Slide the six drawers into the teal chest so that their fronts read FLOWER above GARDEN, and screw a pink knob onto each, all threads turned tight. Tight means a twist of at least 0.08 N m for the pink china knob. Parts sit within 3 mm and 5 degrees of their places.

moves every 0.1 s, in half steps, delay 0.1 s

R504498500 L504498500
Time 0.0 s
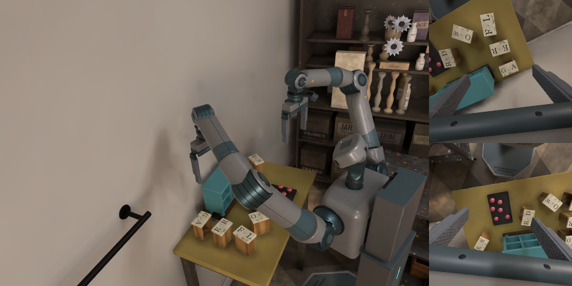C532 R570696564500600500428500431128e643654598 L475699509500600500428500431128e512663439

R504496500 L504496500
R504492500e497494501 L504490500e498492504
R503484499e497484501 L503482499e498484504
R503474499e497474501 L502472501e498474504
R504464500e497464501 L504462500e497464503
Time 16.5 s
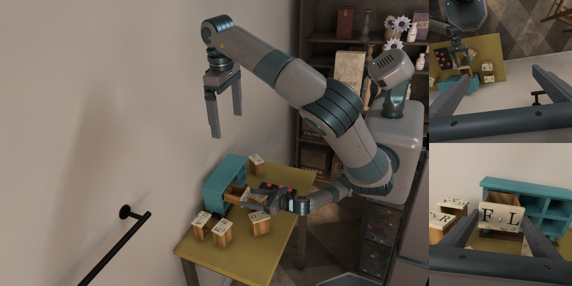C532 R508759537413515548548500588087e634767554 L497614456500600500452500413128e553578400

R497498503
R491498505498500499500
R489496506
R483496510
R477498514
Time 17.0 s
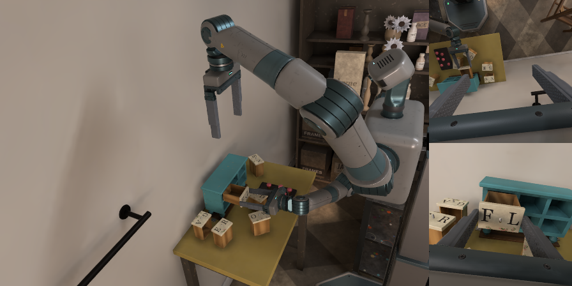C532 R506759538413515548548500588087e633766554 L497614456500600500452500413128e553578400

R468498521e467490517
R457498526
R446498532
R441498534
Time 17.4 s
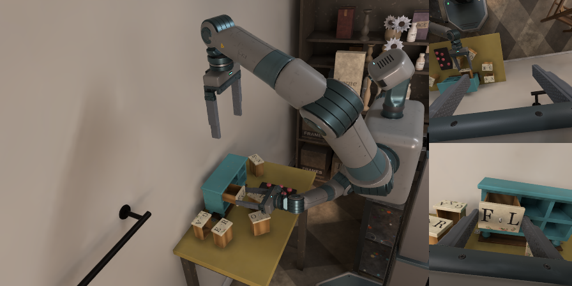C532 R500760541413515548548501588087e627765556 L497614456500600500452500413128e553578400

R441496534
R446496532
R456496528
R468496521
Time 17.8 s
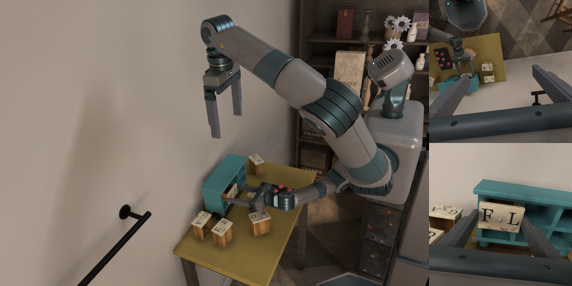C532 R491759547413515548548501588087e620762559 L497615456500600500452500413128e553578400

R479498515
R485498509
R493498506
hold
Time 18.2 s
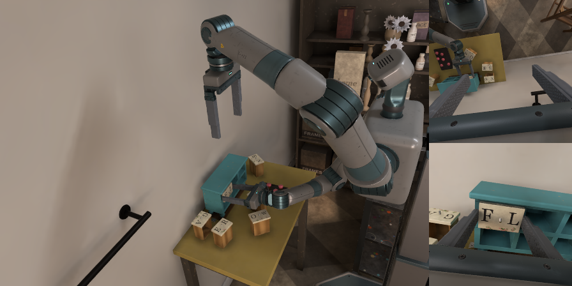C532 R486759549413516548548501588087e618761559 L497614456500600500452500413128e553578400

hold
hold
hold
R501498503502500501511
hold
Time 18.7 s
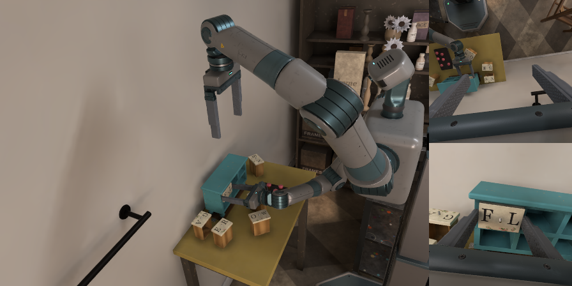C532 R486759549413515548548501588095e618761559 L497614456500600500452500413128e553578400

hold
hold
R510496497
R517496494497500501500
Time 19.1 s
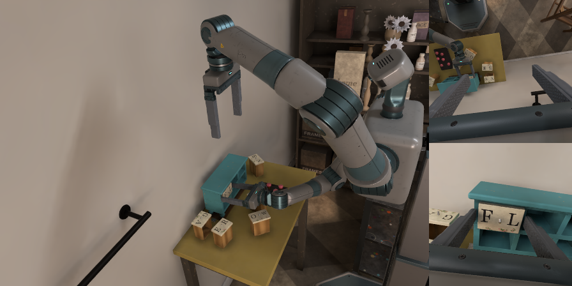C532 R486759549413515548548500588098e618761559 L497615456500600500452500413128e553578400

R533492492494496504500
R550488494487488510500
R562474502471476523514
R567458515454460538500
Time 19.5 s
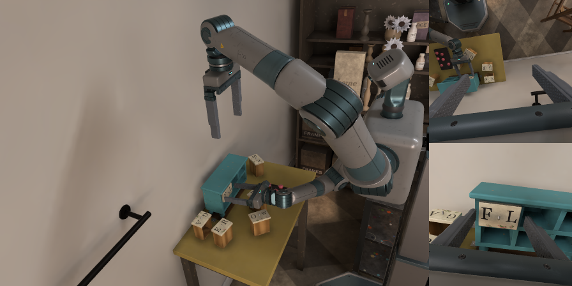C532 R494757548409513539541512590112e625763563 L497615456500600500452500413128e553578400

R563444519438452546500
R555440518424452549500
R545444512413456544500
R536454506405462532500
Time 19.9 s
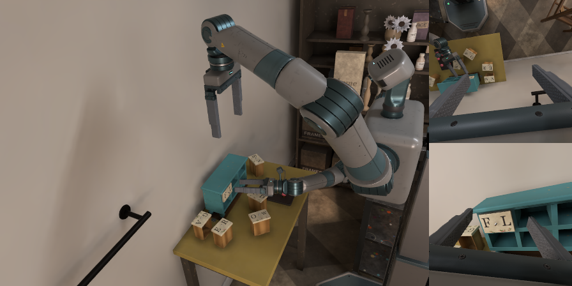C532 R501750551401500515513550585112e643764578 L498614457500600500452500413128e553578400

R532464502403464515500
R527474498406464492500
R524482495414462473500 L504498502
R522490494424464458500
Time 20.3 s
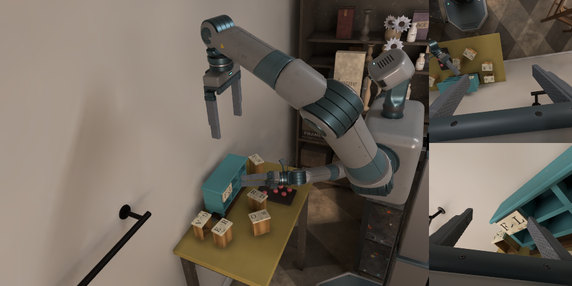C532 R505745550400501495498587549112e648761590 L497615456500600500452500412128e553578400

R523498492433466447500
R524504488441470437500
R525508486447474429500
R527510487452480422500
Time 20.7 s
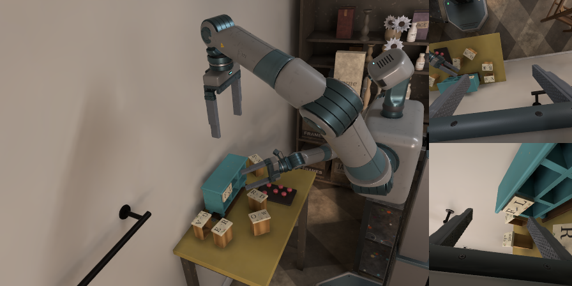C532 R508745549407525473521596516112e640745614 L497614456500600500452500413128e553578400

R530512491457486415500
R533514492462494409500
R535516493467502402500
R536518495471510395500
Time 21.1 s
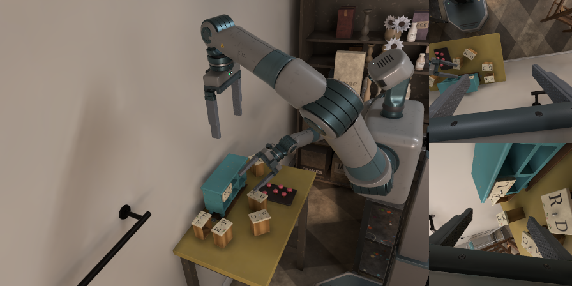C532 R512748548428557460563577495112e626725627 L497614456500600500452500413128e553578400

R537516494478520394500
R538516496486532393500
R539518499493546400500
R536522506504560411500
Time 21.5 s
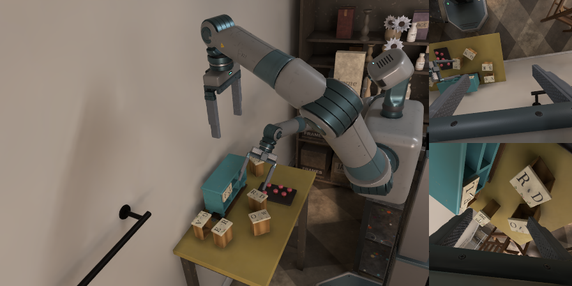C532 R517751547463584460593529476112e607713626 L497615456500600500452500413128e553578400

R533530514520570424500
R530540523536572437500
R525548528545564449500
R521554532546552461500
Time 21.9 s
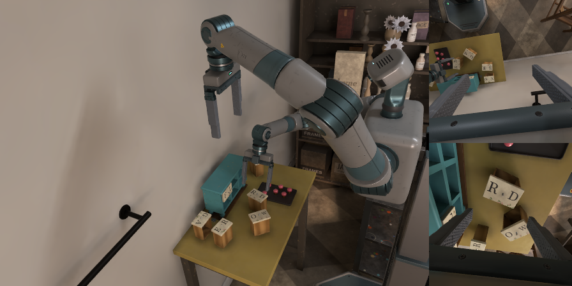C532 R522757550488598482582499443112e593708617 L497614456500600500452500413128e553578400

R514548529537538472500
R511534522525522482500
R508518512
R506508507
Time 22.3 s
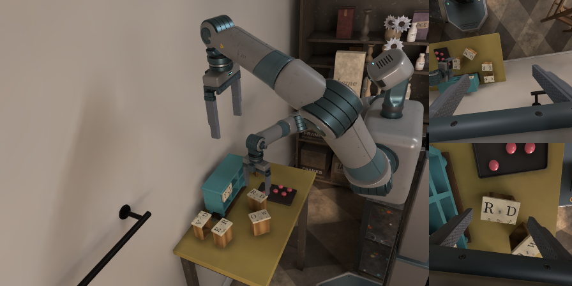C532 R524764553500600499572500430112e587707611 L497615456500600500452500413128e553578400

R504502502
hold
hold
hold
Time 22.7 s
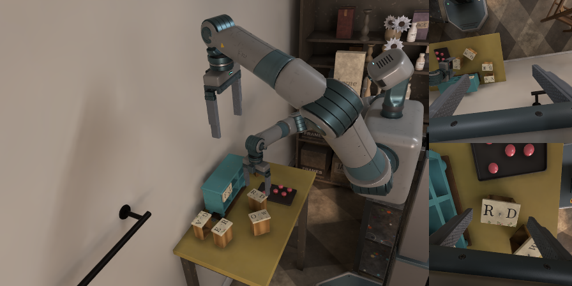C532 R524764554500600500571500430112e586707611 L497614456500600500452500413128e553578400

hold
hold
R502516501
R500534500
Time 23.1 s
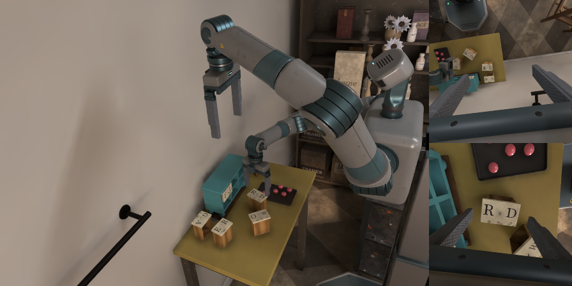C532 R524765554500600500572500430112e586707611 L497615456500600500452500413128e553578400

R500548500
R500548500
R503536499
R503524499
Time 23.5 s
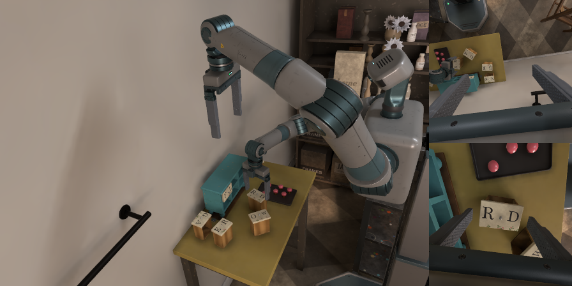C532 R523772553500600500572499430112e587711609 L497615456500600500452500413128e553578400

hold
R504504502501500503460
R504500502500500500460
R504498502500502500460
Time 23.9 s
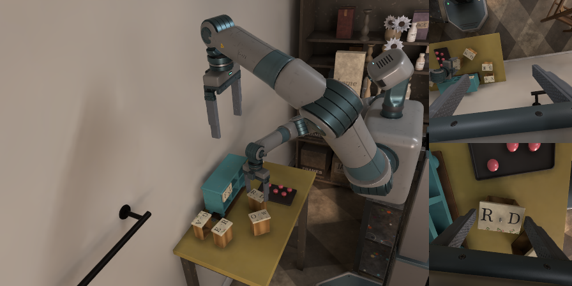C532 R523774553500600500571500430087e588711609 L497614456500600500452500413128e553578400

R502498501500502500490
R502498501500500500490
R504490502499498502490
R504478502498492506500
R506466502492472514500
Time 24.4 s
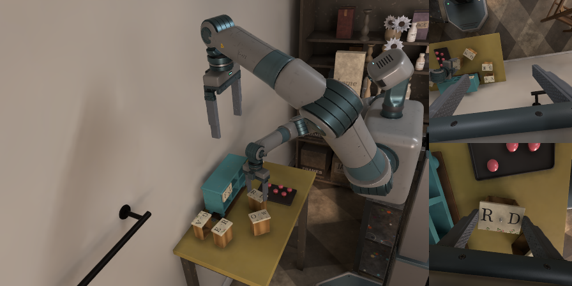C532 R523773553499600499572500431087e588711610 L497615456500600500452500413128e553578400

R507460503486450524500
R509464506487432538500
R509472506490422552500
R509482506496418563500
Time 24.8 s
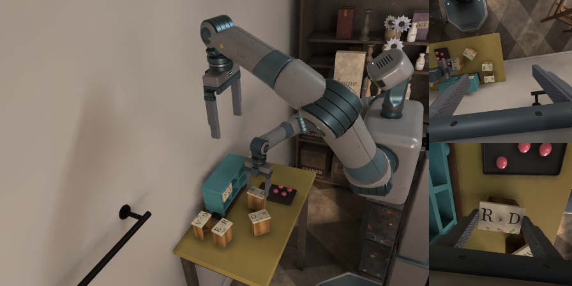C532 R524768554483598491589512457087e597710619 L497615456500600500452500413128e553578400

R507488503499420571500
R506492500505424578500
R506494500510430582500
R506498500518438587500
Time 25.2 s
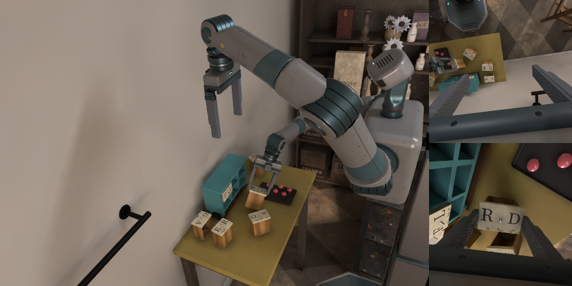C532 R524767555451584478587550497087e616714630 L497614456500600500452500413128e553578400

R506500502525448588500
R506502500532460585500
R506504502539472579500
R506508502547486571500
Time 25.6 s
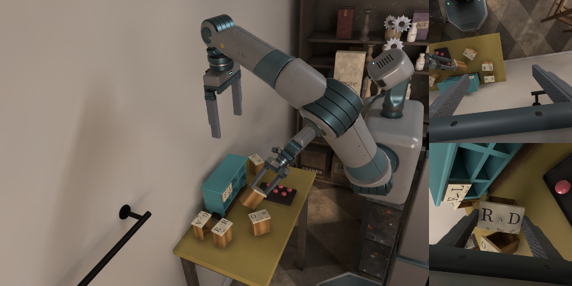C532 R524767555426562474557579523087e636723633 L497614456500600500452500413128e553578400

R504510502551496566500
R501514503560508559500
R500516506569516554500
R498518506579526545500
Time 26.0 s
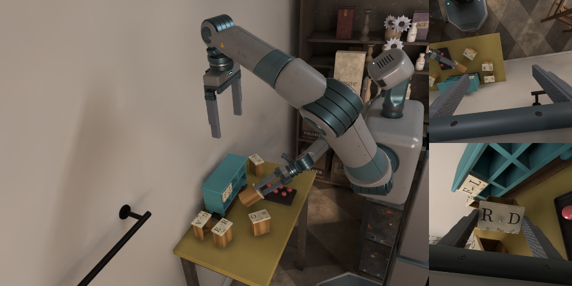C532 R525770556407536489525581554087e648740622 L497614456500600500452500413128e553578400

R497516507586534539500
R495516507592542529500e479586377
R493516506596546520500
R488514504595546511500
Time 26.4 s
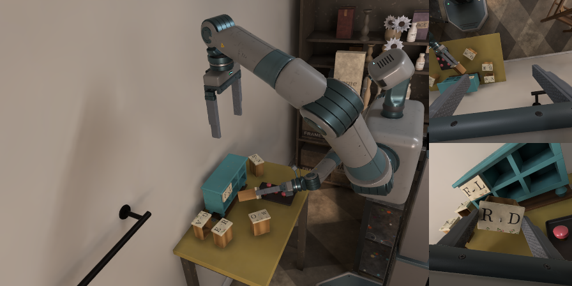C532 R524773557403518517524556580087e648754603 L497614456500600500452500413128e553578400

R484512502592542503500
R480508502577536497500
R479506504559528492500
R481502505538518492500
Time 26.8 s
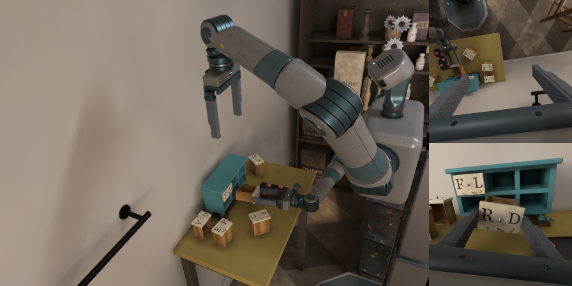C532 R521775557410502543543514589087e639760587 L497615456500600500452500413128e553578400

R486500507520508493500
R493500506509504495500
hold
hold
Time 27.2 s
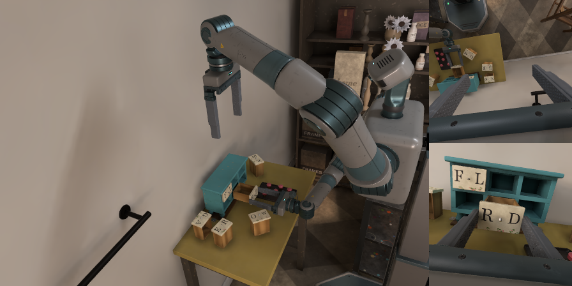C532 R518776558413500548548500587087e636760585 L497615456500600500452500413128e553578400

R502498501
hold
hold
R499498502501498503500
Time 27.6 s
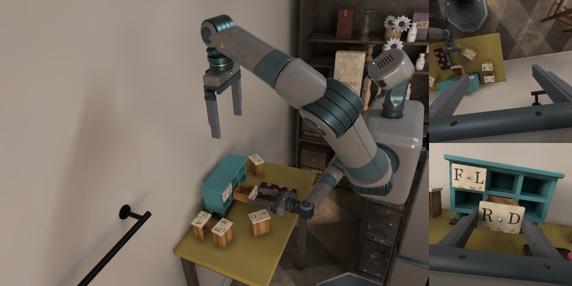C532 R518776558413500549549500587087e636760585 L497615456500600500452500413128e553578400

R497498501
R494498504
R491498507
R485496511500500500500
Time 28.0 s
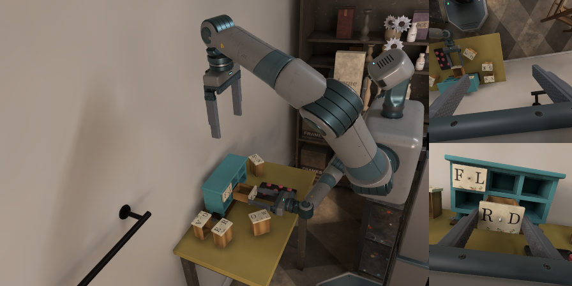C532 R516776558412499548548500588087e635760585 L497615456500600500452500413128e553578400

R477498514
R466498521e471488508
R455498525
R447498530
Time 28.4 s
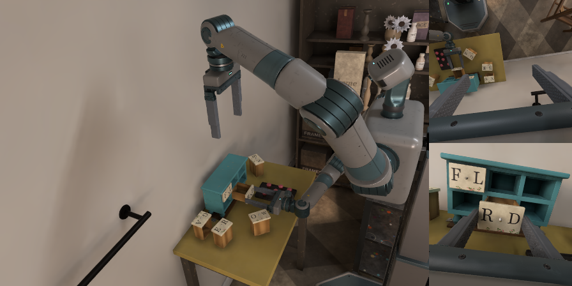C532 R512776561412499548548500588087e631759586 L497614456500600500452500413128e553578400

R441498534
R441498534
R444496531
R454496527
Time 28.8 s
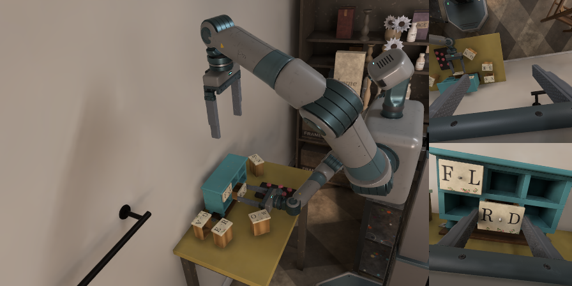C532 R502776566412499548548500588087e625756587 L497615456500600500452500413128e553578400

R466498521
R479498513
R488496508
R494496504
